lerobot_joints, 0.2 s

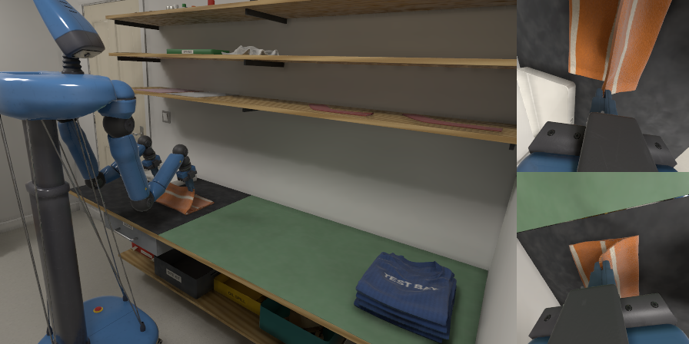R joints -12 9 119 -4 -111 100, 506 -141 131, 30 0 -96, -96 1 -30, 3. L joints -10 9 119 -3 -111 -82, 508 154 131, 30 0 -95, -95 1 -30, 3. Torso joints 667. Base. Camera -627 -1416 758, 77 57 -30, 60 -80 4
{"right_j1.pos": -11.9, "right_j2.pos": 9.2, "right_j3.pos": 118.7, "right_j4.pos": -4.0, "right_j5.pos": -111.0, "right_j6.pos": 100.4, "right_grip.pos": 3, "left_j1.pos": -9.5, "left_j2.pos": 9.0, "left_j3.pos": 118.8, "left_j4.pos": -2.8, "left_j5.pos": -110.6, "left_j6.pos": -82.3, "left_grip.pos": 4, "t1.pos": 667.1, "forward.pos": 0.0, "left.pos": 0.0, "turn_left.pos": 0.0}

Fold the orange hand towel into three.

{"right_j1.pos": -11.1, "right_j2.pos": 12.8, "right_j3.pos": 113.8, "right_j4.pos": -3.4, "right_j5.pos": -111.2, "right_j6.pos": 99.9, "right_grip.pos": 4, "left_j1.pos": -8.9, "left_j2.pos": 12.9, "left_j3.pos": 113.7, "left_j4.pos": -2.5, "left_j5.pos": -111.2, "left_j6.pos": -82.7, "left_grip.pos": 6, "t1.pos": 667.1, "forward.pos": 0.0, "left.pos": 0.0, "turn_left.pos": 0.0}
